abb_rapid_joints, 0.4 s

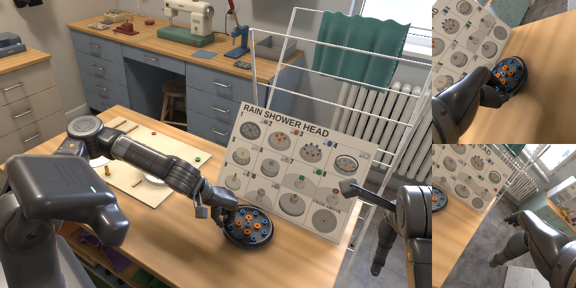R joints 109 49 -58 88 -100 96 -158, 557 -277 255, 0 0 -100, 97 24 0, 96, tips 15 -12 123, 21 106 124, 4 106 125, -13 107 122, -28 104 102. L joints 108 43 -96 117 63 -62 58, 506 83 38, 4 -2 -100, -90 43 -4, 0, tips 15 -40 124, 16 -54 126, 7 -45 62, -10 -42 56, -22 -42 51. Torso joints 193. Base. Camera 61 -323 748, 57 58 -58, 73 -68 3
T_ROB_R: MoveAbsJ [108.9,49.1,-58.2,87.8,-100.4,96.1,-157.5], vmax, fine, tool0;
T_ROB_R: g_MoveTo 96.0;
T_ROB_R: Set_thumb [14.9,-12.0,123.1];
T_ROB_R: Set_index [21.1,105.6,124.2];
T_ROB_R: Set_middle [4.0,106.3,125.3];
T_ROB_R: Set_ring [-12.5,106.7,121.6];
T_ROB_R: Set_little [-28.1,104.4,102.2];
T_ROB_L: MoveAbsJ [107.9,42.5,-96.4,116.8,63.5,-62.4,57.5], vmax, fine, tool0;
T_ROB_L: g_MoveTo 0.0;
T_ROB_L: Set_thumb [15.0,-39.9,123.9];
T_ROB_L: Set_index [16.2,-54.0,126.0];
T_ROB_L: Set_middle [6.5,-45.2,62.4];
T_ROB_L: Set_ring [-10.1,-42.2,56.2];
T_ROB_L: Set_little [-21.8,-41.5,51.2];
Set_torso [192.7];
Set_base [0.0,0.0,0.0];

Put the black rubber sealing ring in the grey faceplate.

T_ROB_L: MoveAbsJ [107.4,42.9,-96.6,117.2,62.8,-62.3,57.8], vmax, fine, tool0;
T_ROB_L: Set_thumb [17.3,-50.9,119.9];
T_ROB_L: Set_index [18.2,-42.1,121.0];
T_ROB_L: Set_middle [6.5,-44.4,63.1];
T_ROB_L: Set_ring [-10.6,-41.7,56.7];
T_ROB_L: Set_little [-21.1,-40.7,51.8];
Set_base [-0.1,-0.1,0.0];
